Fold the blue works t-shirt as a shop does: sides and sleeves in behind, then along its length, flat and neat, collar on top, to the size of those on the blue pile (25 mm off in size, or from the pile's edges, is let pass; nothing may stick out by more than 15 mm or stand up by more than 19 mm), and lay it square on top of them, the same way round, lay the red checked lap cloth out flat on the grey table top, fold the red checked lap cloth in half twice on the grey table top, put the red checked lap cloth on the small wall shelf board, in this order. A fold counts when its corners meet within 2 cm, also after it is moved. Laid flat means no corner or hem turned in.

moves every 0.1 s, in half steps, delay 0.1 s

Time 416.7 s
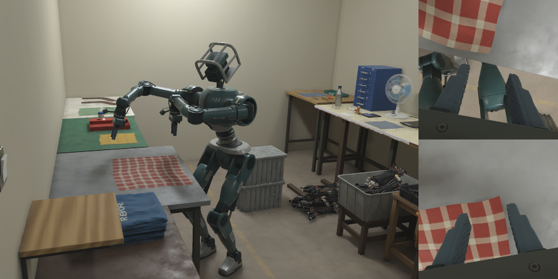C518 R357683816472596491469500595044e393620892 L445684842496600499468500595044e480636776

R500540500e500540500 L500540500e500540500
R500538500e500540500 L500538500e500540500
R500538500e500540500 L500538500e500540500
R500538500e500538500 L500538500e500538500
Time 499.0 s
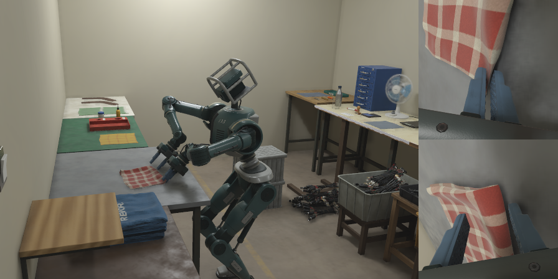C518 R422711779435571473566570527048e437637856 L441715734435571473565570528010e489658677

L498498499
L501500498498500499508
L504498501500500500500
L510500503501500498506
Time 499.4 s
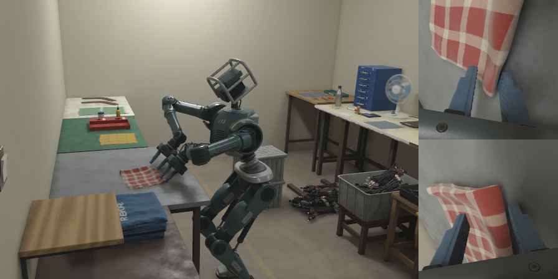C518 R422711779435571473566570527048e437637856 L440713733434570473565571527027e489657677

L510498503500500500500
L512500504498500499507
L510498503
L512498504501500498507
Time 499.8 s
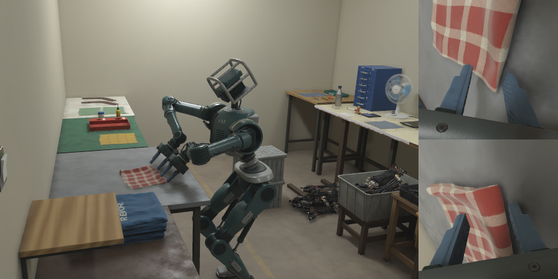C518 R422711779435571473566570527048e437637856 L441712734434570472564572527037e489657677

L512496504500500500500
L511500505
L505500503
hold
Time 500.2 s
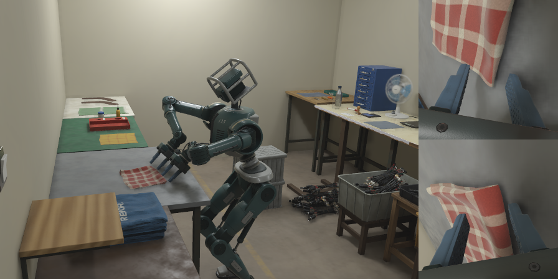C518 R422711779435571473566570527048e437637856 L443712734434569472564572527044e489657678

hold
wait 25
R498504499499500502497 L497500498500500500497
R498506496499500502494 L493502495500502500496
R498508496499500502500 L489504495
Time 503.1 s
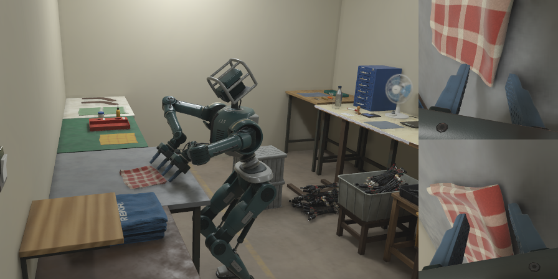C518 R422711779435571473565571527047e436638856 L443712734434570472564572527041e489657677

R499508494 L491504496500500500496
R496506495499498502500 L491504496
R492508494499498502495e499502494 L492504497500500500497
R489510495499500502500e499502492 L492504497
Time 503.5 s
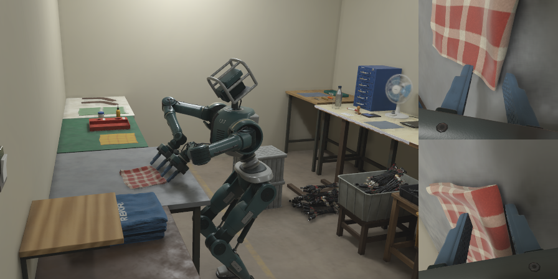C518 R422712778434570473564572527041e436639855 L441712734434570473564572527036e489657677

R489506495 L492504497500500500497
R487508494498500503500 L492504497
R485508494498500503497 L492504497
hold
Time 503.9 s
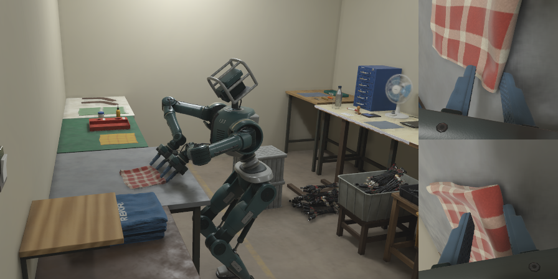C518 R421712777433569473563572527036e436638854 L440713733434570473564572527030e490657677

hold
hold
R497500498497500500503 L498496499500500500504
R500494500497500500508 L500490500500500500511
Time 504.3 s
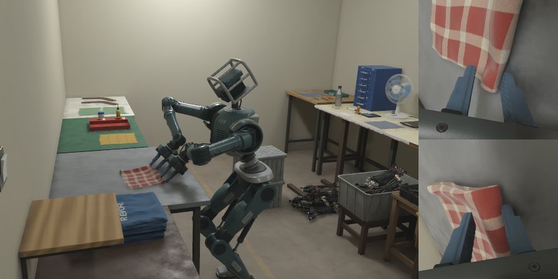C518 R420712777433569472563573527033e436639854 L440713733434570473565572527030e490657677

R507482500498500499500 L505480503501500498500
R510474503501500496505 L506474502502500494506e500478500
R496470499504500491500 L493474495504498491500e503474495
R482476494505500486503 L480478491505498489503
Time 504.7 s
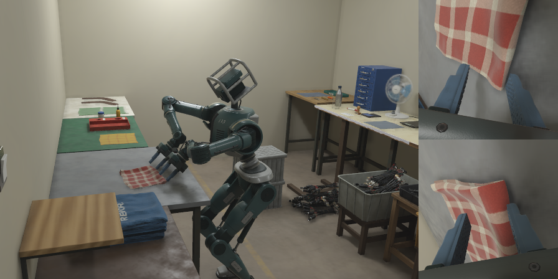C518 R421708777435570473565571527045e437635856 L440708733436572474567569528045e490653676

R475480490506500485500 L474482489504500488500
R474484489506500485500 L472486488504500488500
R469492488504500488500 L469494488505500489500
R466498486504500491500 L468502487505500489500
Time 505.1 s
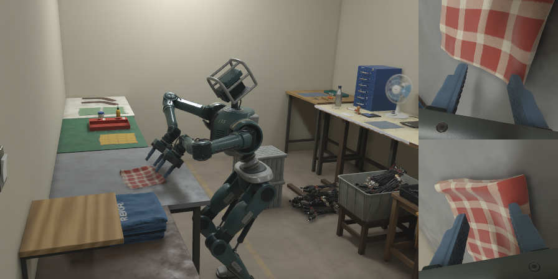C518 R416704776442578476572563530048e438631856 L436705731442578476572563530048e491651675

R465502487504500491500 L468504487503500490500
R465504487504500491503e497494483 L469504488504500491500
R466506488504500491500 L470506491504500491500
R471510489503500492500 L472510488503500492500
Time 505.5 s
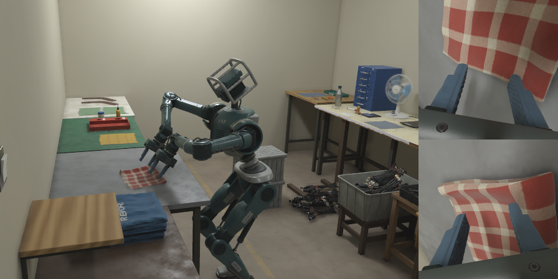C518 R409704773448583478576556531049e438630853 L429706728448583479576556532048e491650675

R476522493 L477518491
R480530493 L480524493
R486526495 L485524497
R490518497500500500500 L490516497
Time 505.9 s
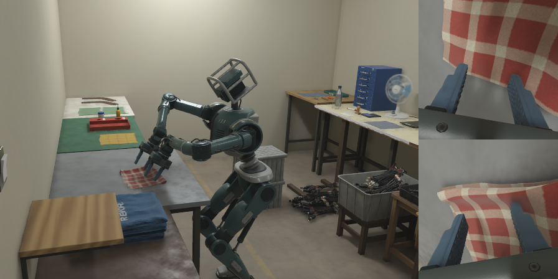C518 R403710771451585479578553532051e436633850 L423710726451585480578553533048e490653676

L496508499
hold
hold
R500500500
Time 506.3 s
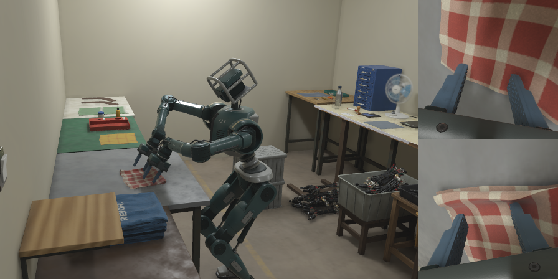C518 R402711770451585479578553532051e436634849 L422711726451585480578553533048e490653676

hold
hold
R500502500 L500502500
hold
R500502500 L500504500
R500502500
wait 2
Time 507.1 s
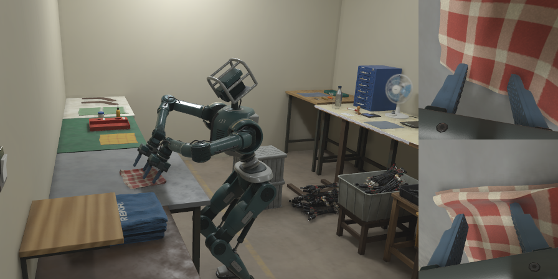C518 R402711770451585479578553532051e436634849 L422712726451585480578553533048e490653676

hold
R502502501 L500502500500502500500
R504502501500502500500
R508502503500504500500 L500502500501504498503
R511502505501504498500 L502502501501506498503
R513502506501506498500 L502504501498506499500
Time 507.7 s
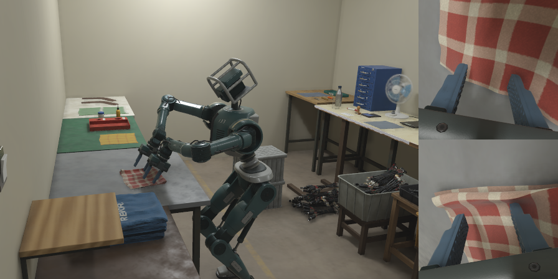C518 R403712771451585480579553531051e436634849 L422712726451585481579553532050e490653676

R513502506501506498500 L502504501498506499500
R514502505500506500500 L502502501501506498500
R511502505 L502502501501506498500
R509502504501504498500
